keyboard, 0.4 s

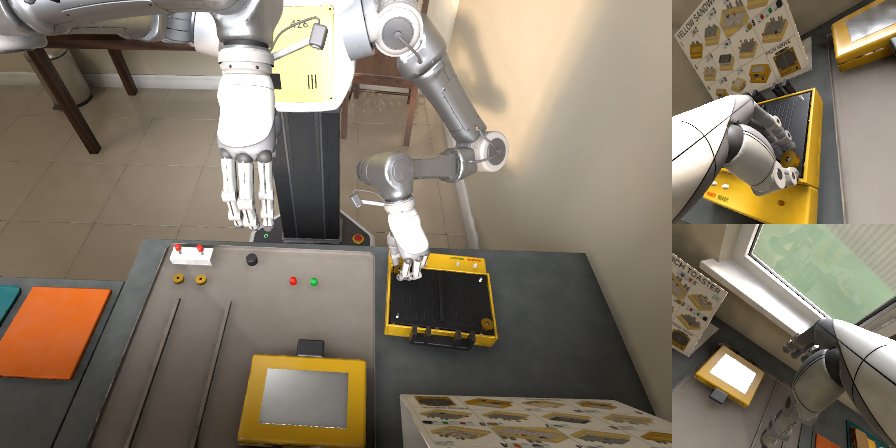R -95 393 392, 0 100 0, -4 0 -100, 104, tips 9 -10 133, 25 112 135, 7 113 135, -11 113 131. L 145 769 504, 0 100 0, -43 0 90, 19, tips 15 -30 134, 26 -65 136, 7 -64 136, -10 -44 71. Base. Camera 836, 0 77 64, 100 0 0

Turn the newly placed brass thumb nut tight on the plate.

R> a1 L> f1 s1 e14 x16 thumb 0 -5 -1 index -1 5 -1 middle 0 -1 0 ring 0 0 -3
